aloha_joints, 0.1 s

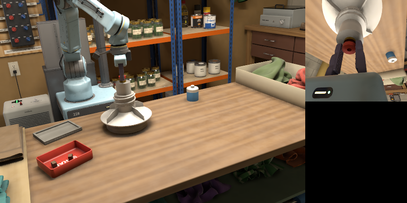R joints 10 24 31 97 -34 74 -68, 538 105 210, 0 0 -100, -95 30 0, 26. Torso joints 450. Base. Camera 1591 -224 521, -86 37 -37, 42 91 -6
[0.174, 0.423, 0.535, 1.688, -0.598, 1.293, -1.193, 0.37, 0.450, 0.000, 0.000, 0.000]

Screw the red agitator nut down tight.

[0.093, 0.417, 0.435, 1.672, -0.548, 1.282, -0.771, 0.21, 0.450, 0.000, 0.000, 0.000]
